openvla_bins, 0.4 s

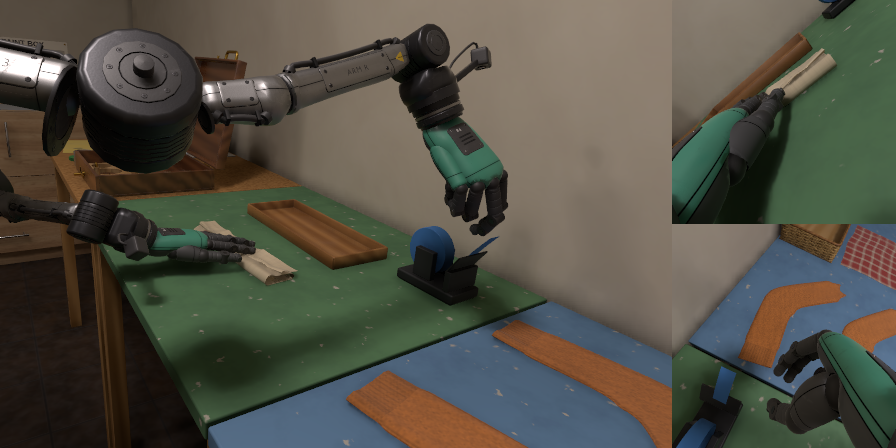R 180 -12 642, 5 75 66, 58 51 -63, 26, tips 15 26 124, 24 67 125, 6 67 125, -10 40 66, -22 39 60. L -227 108 823, 19 83 52, -75 46 -47, 31, tips 55 -104 74, 27 -144 97, 4 -156 99, -18 -146 97, -40 -123 85. Base. Camera 1120, 8 -95 -31

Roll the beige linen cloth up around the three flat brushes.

128 128 128 128 128 128 70 128 128 128 128 128 128 128 128 128 128 128 128 128 128 128 130 112 126 128 128 128 78 128 128 128 128 128 128 128 128 129 128 128 128 128 128 128 128 128 128
